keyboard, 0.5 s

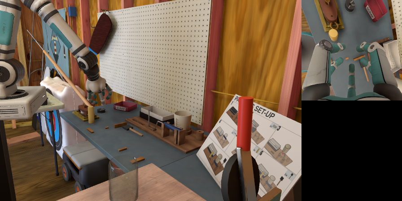R -261 319 1187, 9 85 52, 88 17 -44, 54, tips 0 -39 146, 31 -10 146, 20 27 146, -19 27 146, -31 -10 146. Base. Camera 480, 0 26 96, 100 -2 0

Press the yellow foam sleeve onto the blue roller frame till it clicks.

> a63 f14 w34 e7 j16 z4 thumb 0 2 0 index 0 1 0 middle -1 0 0 ring -1 0 0
